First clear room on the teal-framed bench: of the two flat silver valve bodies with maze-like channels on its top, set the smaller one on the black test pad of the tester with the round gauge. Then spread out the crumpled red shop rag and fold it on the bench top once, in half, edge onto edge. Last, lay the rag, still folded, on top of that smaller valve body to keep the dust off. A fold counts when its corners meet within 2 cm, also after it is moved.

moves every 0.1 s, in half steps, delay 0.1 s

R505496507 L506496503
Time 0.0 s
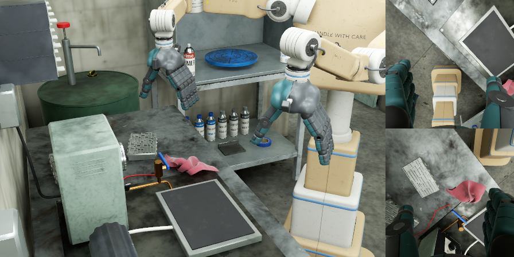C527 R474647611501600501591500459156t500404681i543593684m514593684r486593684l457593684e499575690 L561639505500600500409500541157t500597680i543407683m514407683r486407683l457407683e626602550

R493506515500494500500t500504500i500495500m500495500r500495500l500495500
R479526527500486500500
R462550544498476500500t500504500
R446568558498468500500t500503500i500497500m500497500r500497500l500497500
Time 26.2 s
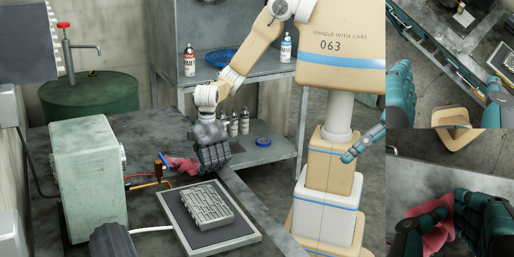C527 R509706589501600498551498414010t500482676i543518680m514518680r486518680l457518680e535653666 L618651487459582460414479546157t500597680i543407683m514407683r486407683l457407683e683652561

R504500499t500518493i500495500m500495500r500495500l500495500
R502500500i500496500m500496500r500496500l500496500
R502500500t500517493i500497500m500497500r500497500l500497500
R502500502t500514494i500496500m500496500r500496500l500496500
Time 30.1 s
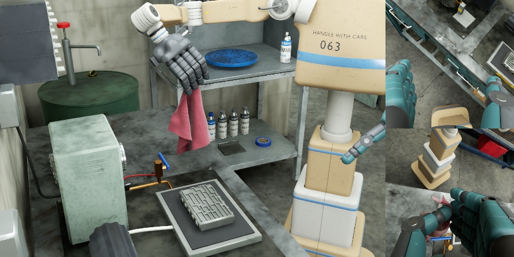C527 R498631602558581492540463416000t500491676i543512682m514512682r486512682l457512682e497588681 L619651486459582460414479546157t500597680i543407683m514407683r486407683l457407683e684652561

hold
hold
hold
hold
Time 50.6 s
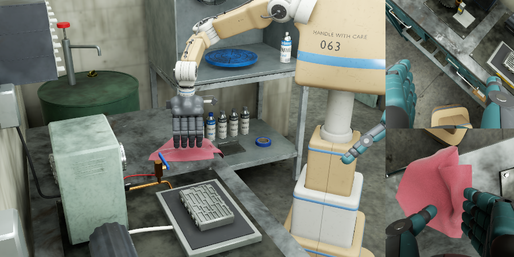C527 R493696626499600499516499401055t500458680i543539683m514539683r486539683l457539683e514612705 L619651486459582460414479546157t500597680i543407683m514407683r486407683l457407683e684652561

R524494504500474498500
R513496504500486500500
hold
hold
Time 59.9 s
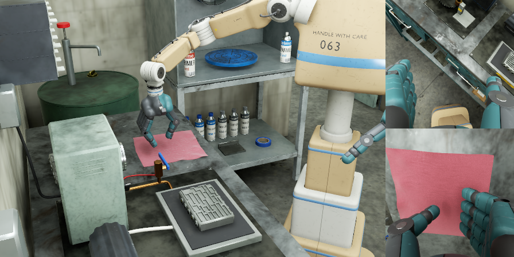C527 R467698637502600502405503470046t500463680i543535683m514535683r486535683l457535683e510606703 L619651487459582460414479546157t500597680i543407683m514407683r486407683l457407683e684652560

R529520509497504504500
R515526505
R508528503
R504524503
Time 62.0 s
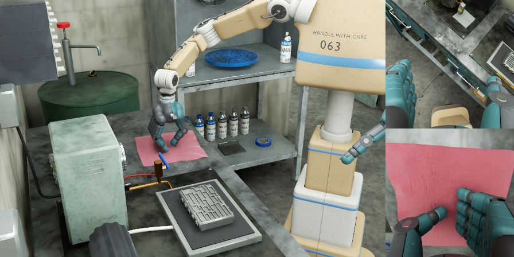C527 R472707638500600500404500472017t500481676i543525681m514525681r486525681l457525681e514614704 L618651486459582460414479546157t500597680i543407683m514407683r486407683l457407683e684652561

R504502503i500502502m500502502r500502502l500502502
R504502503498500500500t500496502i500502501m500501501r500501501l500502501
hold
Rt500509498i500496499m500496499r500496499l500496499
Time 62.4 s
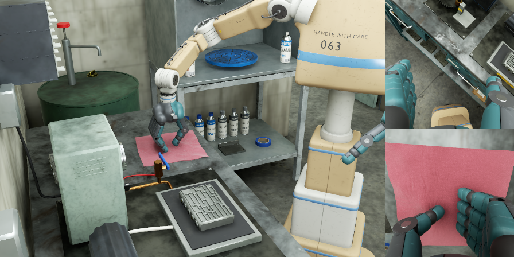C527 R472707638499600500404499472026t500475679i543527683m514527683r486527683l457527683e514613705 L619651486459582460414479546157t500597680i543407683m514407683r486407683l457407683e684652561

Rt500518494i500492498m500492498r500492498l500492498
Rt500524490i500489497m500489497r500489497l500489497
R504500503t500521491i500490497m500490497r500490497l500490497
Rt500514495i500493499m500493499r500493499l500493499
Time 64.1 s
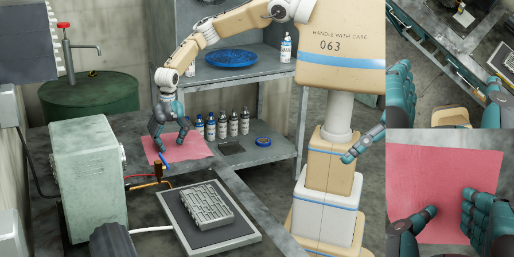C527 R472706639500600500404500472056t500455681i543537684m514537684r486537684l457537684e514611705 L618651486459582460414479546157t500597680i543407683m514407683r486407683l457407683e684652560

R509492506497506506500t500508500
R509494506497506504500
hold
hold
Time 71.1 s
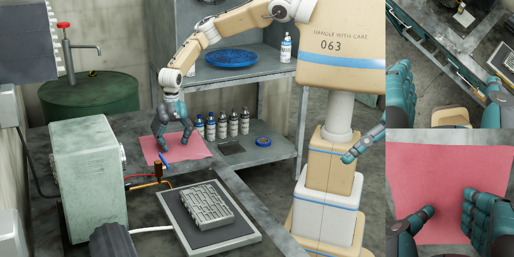C527 R475707640500600500403500476059t500453680i543537683m514537683r486537683l457537683e515612707 L619651486459582460414479546157t500597680i543407683m514407683r486407683l457407683e683652561

R498504502t500531492i500487497m500487497r500487497l500487497
Ri500488498m500488498r500488498l500488498
R506502503t500512497i500491499m500491499r500491499l500491499
R508502503t500502502i500495501m500495501r500495501l500495501
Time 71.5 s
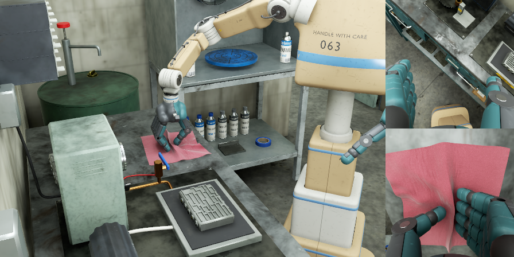C527 R474708640498600500403498476017t500480674i543523681m514523681r486523681l457523681e515612707 L618651486459582460414479546157t500597680i543407683m514407683r486407683l457407683e683652561

Rt500495504
R506504503t500493505i500500502m500500502r500500502l500500502
R504506503t500493503
Rt500494502
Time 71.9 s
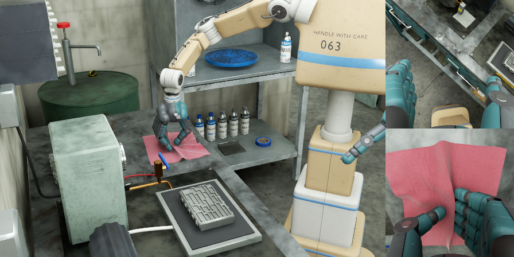C527 R475707640497600500403497476015t500479677i543520682m514520682r486520682l457520682e515612707 L619651486459582460414479546157t500597680i543407683m514407683r486407683l457407683e684652560

Rt500494502i500502501m500502501r500502501l500502501
Rt500491503i500506501m500506501r500506501l500506501
R504506503t500489503i500511501m500511501r500511501l500511501
Rt500488503i500511501m500511501r500511501l500511501
Rt500487503i500510501m500508501r500510501l500510501
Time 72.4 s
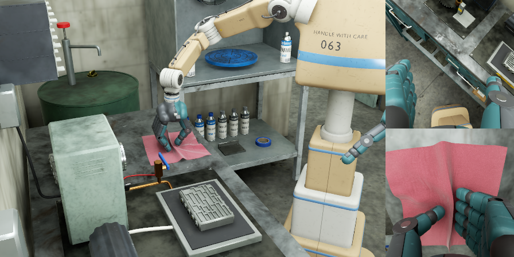C527 R475707640497600500403497476024t500475678i543526683m514526683r486526683l457526683e515612707 L619651486459582460414479546157t500597680i543407683m514407683r486407683l457407683e683652561

R505506505t500486504i500508501r500508501l500508501
Rt500485504
R507506505t500485504
Rt500484503i500501500r500501500l500501500
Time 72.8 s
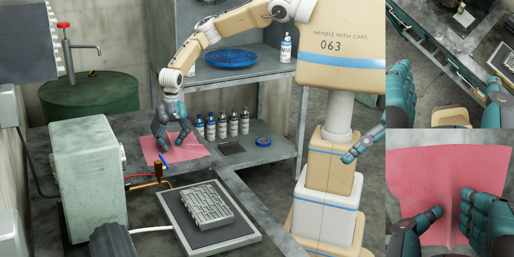C527 R474707640498600500403498476036t500471679i543533684m514533684r486533684l457533684e515612707 L618651486459582460414479546157t500597680i543407683m514407683r486407683l457407683e684652561

R507506505t500484503i500499500r500499500l500499500
Rt500484503i500498500r500498500l500498500
Rt500485503
Rt500488503m500499500
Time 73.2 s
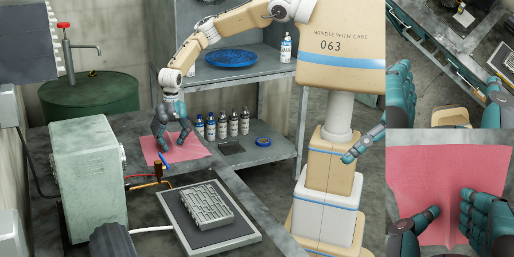C527 R474707640498600500403498476042t500465680i543533684m514533684r486533684l457533684e515612707 L618651486459582460414479546157t500597680i543407683m514407683r486407683l457407683e684652561

Rt500500501m500499500
Rt500506499i500498499m500498499r500498499l500498499
Rt500501500i500499500m500499500r500499500l500499500
Ri500501500m500501500r500501500l500501500
Ri500501500m500501500r500501500l500501500
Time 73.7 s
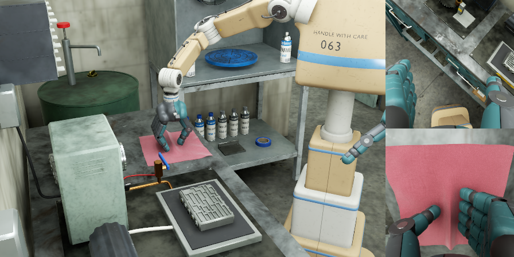C527 R475707640499600500403499476039t500467679i543531683m514531683r486531683l457531683e515612707 L619651486459582460414479546157t500597680i543407683m514407683r486407683l457407683e684652561

Rt500505500i500498500m500498500r500498500l500498500
R502504502500500502500t500514497i500493499m500493499r500493499l500493499
Rt500524492i500489497m500489497r500489497l500489497
R502502502t500526490i500488497m500488497r500488497l500488497
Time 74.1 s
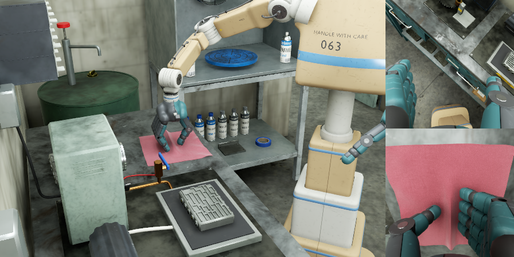C527 R475707640499600500403499476035t500469679i543530683m514530683r486530683l457530683e515612707 L619651486459582460414479546157t500597680i543407683m514407683r486407683l457407683e683652561

Rt500522491i500489497m500489497r500489497l500489497
R506500503t500514495i500491499m500491499r500491499l500491499
Rt500509498i500493499m500493499r500493499l500493499
R504502503t500505500i500495500m500495500r500495500l500495500
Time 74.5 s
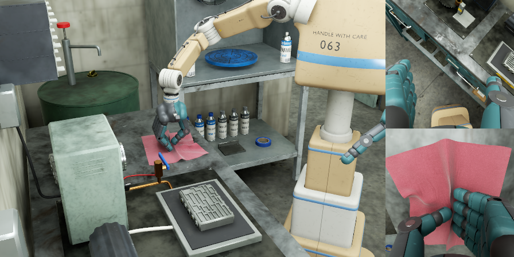C527 R475708640498600500403498476001t500491671i543518680m514518680r486518680l457518680e515612707 L618651486459582460414479546157t500597680i543407683m514407683r486407683l457407683e684652560

Rt500503501
Rt500500502i500498500m500498500r500498500l500498500
Rt500497503i500499501m500499501r500499501l500499501
Rt500497502i500500501m500500501r500500501l500500501
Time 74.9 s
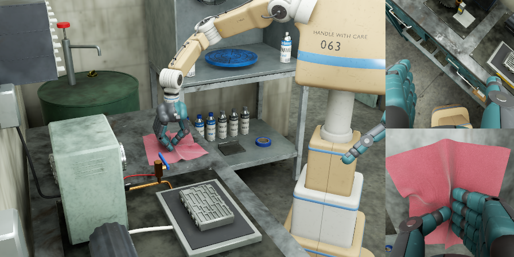C527 R475708640497600500403497476001t500489675i543516681m514516681r486516681l457516681e515612707 L619651486459582460414479546157t500597680i543407683m514407683r486407683l457407683e684652561

Rt500497502
R506504503t500503500i500498500m500498500r500498500l500498500
Rt500508497i500496499m500496499r500496499l500496499
Rt500514493i500493498m500493498r500493498l500493498
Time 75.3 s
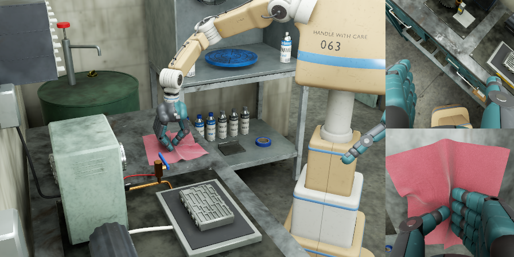C527 R475707640497600500403497476001t500487676i543515681m514515681r486515681l457515681e515612707 L619651486459582460414479546157t500597680i543407683m514407683r486407683l457407683e684652560

Rt500517492i500492498m500492498r500492498l500492498
R504502503t500517492i500492498m500492498r500492498l500492498
hold
Rt500518491i500492497m500492497r500492497l500492497
hold
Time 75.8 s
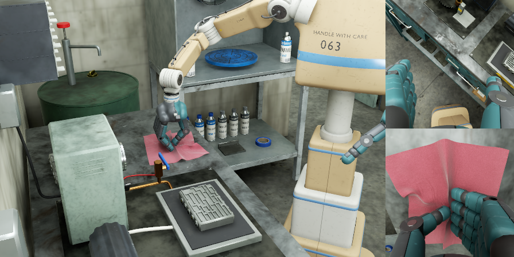C527 R475707640497600500403497476000t500488676i543513682m514513682r486513682l457513682e515612707 L618651486459582460414479546157t500597680i543407683m514407683r486407683l457407683e684652561

hold
R506504503i500492497m500492497r500492497l500492497
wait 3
R501486504498500486500
R501474504497500471500
R498456502495500469500i500492497m500492497r500492497
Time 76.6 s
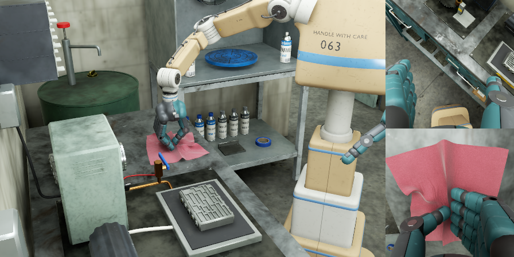C527 R475706640504600499403504476000t500489676i543513682m514513682r486513682l457513681e514611707 L619651486459582460414479546157t500597680i543407683m514407683r486407683l457407683e684652561

R498442500494500473500
R500434502496500475500l500492497
R502434502496500475500
R502438502496500477500
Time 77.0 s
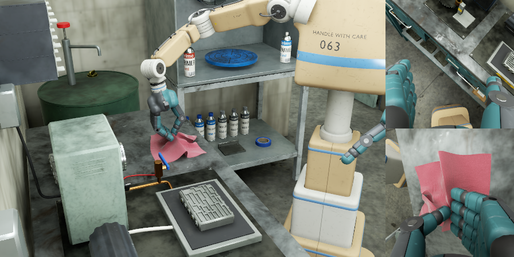C527 R474695640524597496406523475000t500489676i543513682m514513682r486513682l457513682e509603703 L618651486459582460414479546157t500597680i543407683m514407683r486407683l457407683e684652560

R499438504496500477500
R500438502496500475500
R504438503498500475500
R515442507496500475500
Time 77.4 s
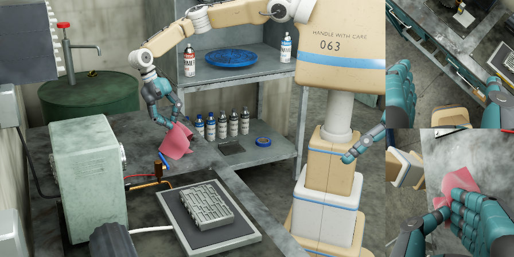C527 R474682640541591493411538474000t500489676i543513682m514513682r486513682l457513682e505597700 L618651486459582460414479546157t500597680i543407683m514407683r486407683l457407683e684652560

R531448511496498473500
R552460517497500471500
R572472520497500471500
R577478523496500473500
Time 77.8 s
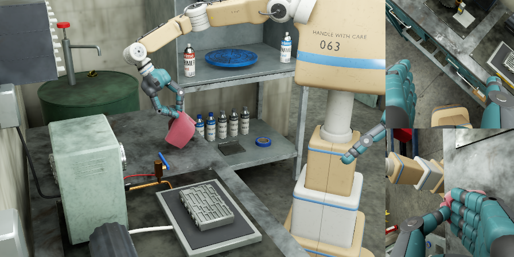C527 R482673642559581490421554473000t500489676i543513682m514513682r486513682l457513682e504595699 L618651486459582460414479546157t500597680i543407683m514407683r486407683l457407683e684652560

R575478523494500473500
R562480519496500477500
R546486514497500483500
R527492509500500490500
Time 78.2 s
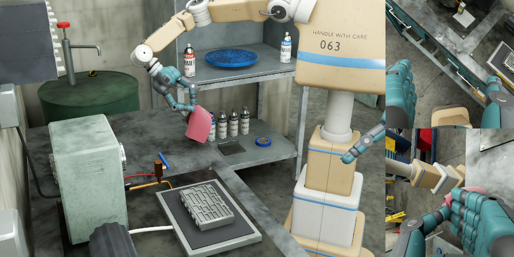C527 R496669646572569488431567471000t500489676i543513682m514513682r486513682l457513682e506591704 L619651486459582460414479546157t500597680i543407683m514407683r486407683l457407683e684652560

R512494504
hold
hold
hold
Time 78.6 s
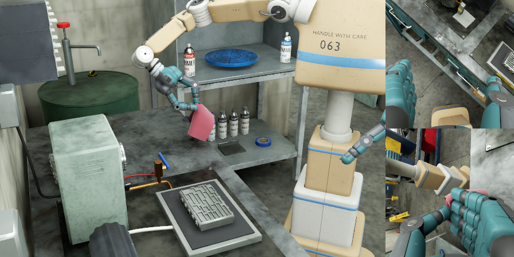C527 R498668646574566488433569471000t500489676i543513682m514513682r486513682l457513682e507591704 L618651486459582460414479546157t500597680i543407683m514407683r486407683l457407683e684652560

hold
R506496503
hold
R506496501
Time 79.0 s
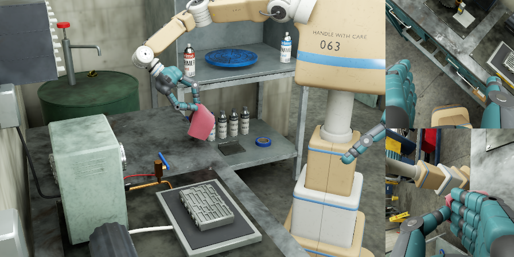C527 R498668646574566488433569471000t500489676i543513682m514513682r486513682l457513682e507591704 L618651486459582460414479546157t500597680i543407683m514407683r486407683l457407683e684652560

hold
hold
R504496503
hold
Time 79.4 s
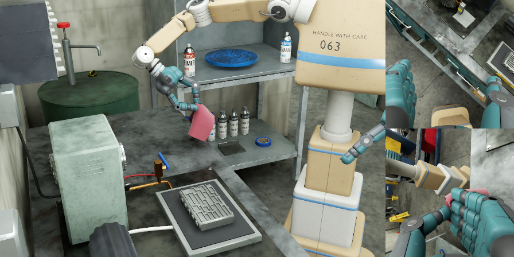C527 R498668646574566488433569471000t500489676i543513682m514513682r486513682l457513682e507591704 L618651486459582460414479546157t500597680i543407683m514407683r486407683l457407683e684652560

hold
hold
hold
hold
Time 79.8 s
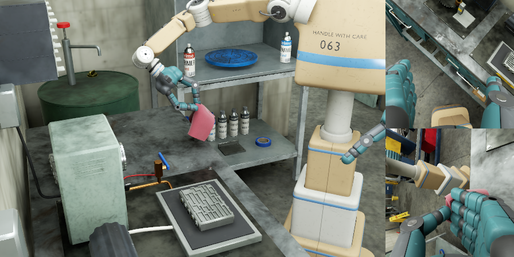C527 R498669646574566488433569471000t500489676i543513682m514513682r486513682l457513682e507591704 L618651486459582460414479546157t500597680i543407683m514407683r486407683l457407683e684652560

hold
hold
hold
hold
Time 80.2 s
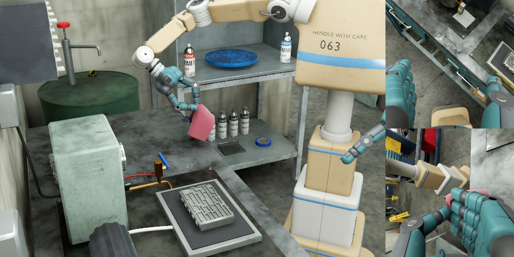C527 R498669646574566488433569471000t500489676i543513682m514513682r486513682l457513682e507591704 L618651486459582460414479546157t500597680i543407683m514407683r486407683l457407683e684652560

hold
hold
hold
R486512498501498506500
R467528492504498511500
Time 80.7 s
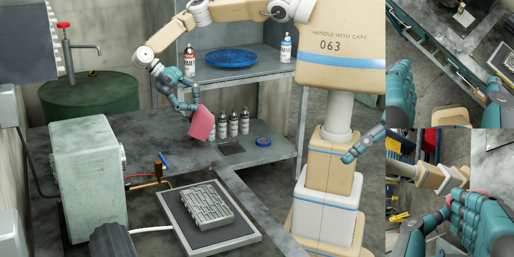C527 R498669646573567488433569471000t500489676i543513682m514513682r486513682l457513682e507593704 L618651486459582460414479546157t500597680i543407683m514407683r486407683l457407683e684652560

R456538486506498513500
R452540486505498517500
R452542486505498517500
R449542487507498519500
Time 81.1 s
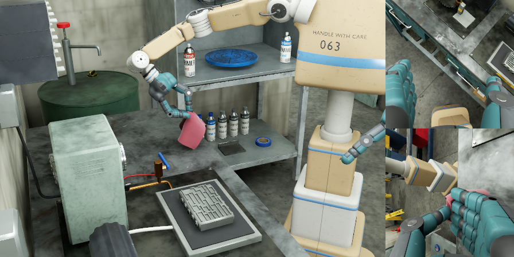C527 R488677644568573491428563472000t500489676i543513682m514513682r486513682l457513682e506602698 L618651486459582460414479546157t500597680i543407683m514407683r486407683l457407683e684652560

R449542487507498519500
R448540485507498519500
R448540485507498519500
R448540485509498522500
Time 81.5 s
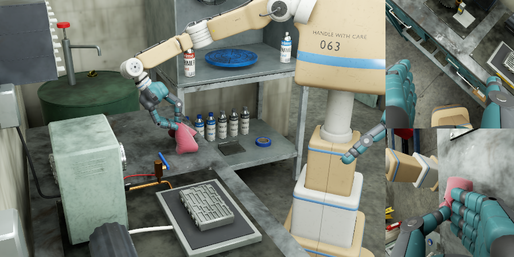C527 R476687641558581496421555474000t500489676i543513682m514513682r486513682l457513682e505612688 L619651486459582460414479546157t500597680i543407683m514407683r486407683l457407683e684652560

R448538485508498524500
R448536485508498524500
R447532487508498524500
R449530487508498524500
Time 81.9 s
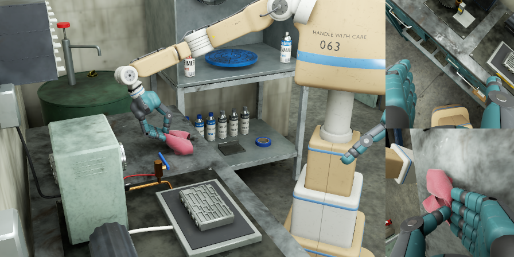C527 R464696637546589501414545476000t500489676i543513682m514513682r486513682l457513682e504617677 L618651486459582460414479546157t500597680i543407683m514407683r486407683l457407683e684652561

R449524487505498519500
R453520488504498515500
R459516489504498513500
R469512493504498511500
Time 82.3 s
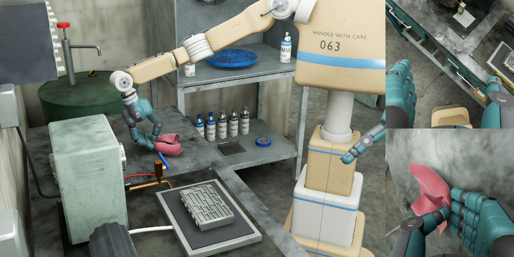C527 R453702634535593505410535476000t500489676i543513682m514513682r486513682l457513682e503619664 L618651486459582460413479546157t500597680i543407683m514407683r486407683l457407683e684652561

R482502497
hold
R506496503501500504500i500492497m500492497r500492497
hold
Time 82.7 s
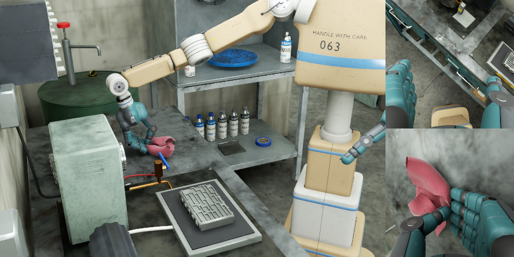C527 R447705633532595507408532476000t500489676i543513682m514513682r486513682l457513682e502617655 L618651486459582460414479546157t500597680i543407683m514407683r486407683l457407683e684652561

R506494503
hold
hold
hold
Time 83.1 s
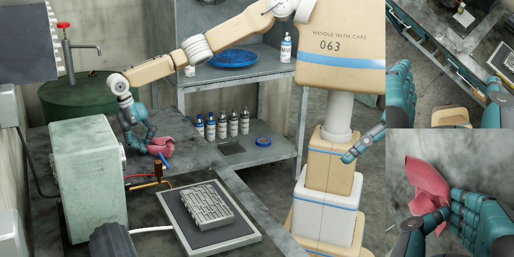C527 R447705633530595508408531476000t500489676i543512682m514513682r486512682l457512682e502618656 L619651486459582460414479546157t500597680i543407683m514407683r486407683l457407683e684652561

hold
R510492504
hold
hold
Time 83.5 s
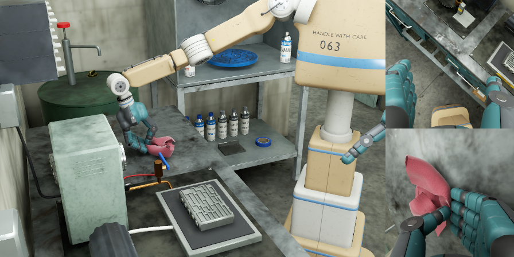C527 R447704633530595508408531476000t500489676i543512682m514513682r486512682l457512682e502618657 L618651486459582460414479546157t500597680i543407683m514407683r486407683l457407683e684652561

hold
hold
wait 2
R499474504498500510500
R495454503495500519500
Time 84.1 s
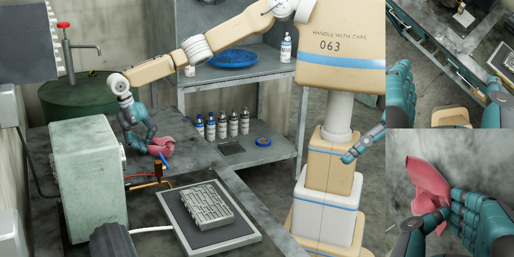C527 R447704633530595507408531476000t500489676i543512682m514513682r486512682l457512682e502618657 L618651486459582460414479546157t500597680i543407683m514407683r486407683l457407683e684652561

R495440507494502523500
R493438507492502523500
R491436503492502523500
R490436500495502519500
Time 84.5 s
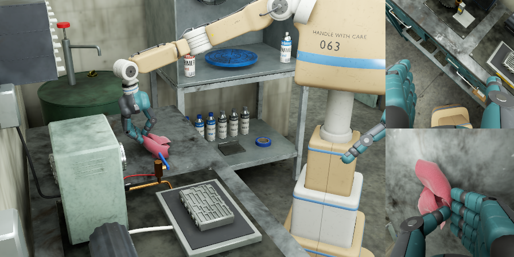C527 R445693634513599504404513476000t500489676i543512682m514512682r486512682l457512682e503615677 L619651487459582460414479546157t500597680i543407683m514407683r486407683l457407683e684652561

R490436500496500513500
R489438502497500508500
R491438505497500506500
R491438505497500506500
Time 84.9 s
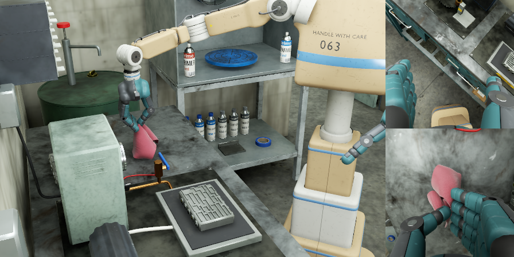C527 R442680633503600501403504476000t500489676i543512682m514512682r486512682l457512682e502604687 L618651486459582460414479546157t500597680i543407683m514407683r486407683l457407683e684652560

R493444505497500506500
R495452503
R499470504500500502500
R502486502
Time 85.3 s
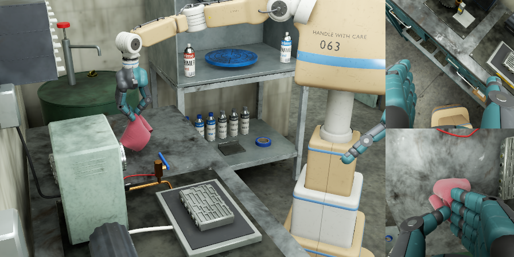C527 R440670633500600500403500476000t500489676i543512682m514512682r486512682l457512682e500594690 L618651486459582460414479546157t500597680i543407683m514407683r486407683l457407683e684652561

hold
hold
hold
hold
